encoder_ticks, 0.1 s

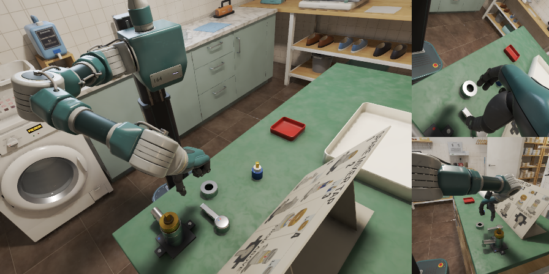R joints 105 38 -116 73 -36 81 82, 543 -144 128, -2 -1 -100, -52 85 0, 60, tips 15 9 124, 23 84 125, 6 84 125, -10 40 66, -21 39 60. Torso joints 686. Camera 955 -288 602, -70 36 -62, 54 84 -12
3241,2485,724,2884,1634,2975,2985,60,15,9,124,23,84,125,6,84,125,-10,40,66,-21,39,60,686

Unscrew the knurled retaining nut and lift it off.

3283,2549,683,2919,1653,2876,3102,60,15,9,124,23,84,125,7,85,125,-10,41,66,-21,39,59,686
